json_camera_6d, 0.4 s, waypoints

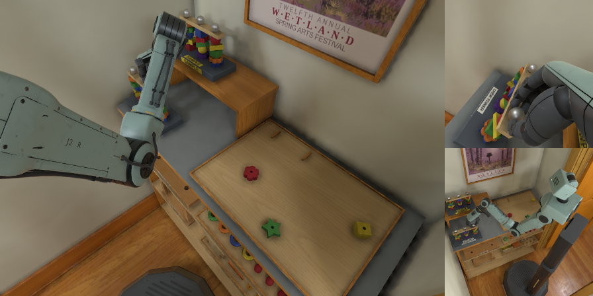R -231 -209 831, -2 64 77, -67 -58 46, 19, tips 19 37 147, 31 75 149, 8 76 149, -13 49 77. Base. Camera 678, 0 -64 -76
{"arm": {"position": [-0.231, -0.209, 0.831], "rotation": [-0.741, 0.509, -0.438, -0.671, -0.579, 0.464], "gripper": 0.019, "thumb": [0.019, 0.037, 0.147], "index": [0.031, 0.075, 0.149], "middle": [0.008, 0.076, 0.149], "ring": [-0.013, 0.049, 0.077]}, "base": [0.000, 0.000, 0.000]}

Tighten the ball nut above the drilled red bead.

{"arm": {"position": [-0.232, -0.210, 0.831], "rotation": [-0.995, 0.078, -0.062, -0.100, -0.773, 0.626], "gripper": 0.004, "thumb": [0.021, 0.053, 0.143], "index": [0.030, 0.067, 0.147], "middle": [0.007, 0.067, 0.146], "ring": [-0.013, 0.049, 0.072]}, "base": [0.000, 0.000, 0.000]}
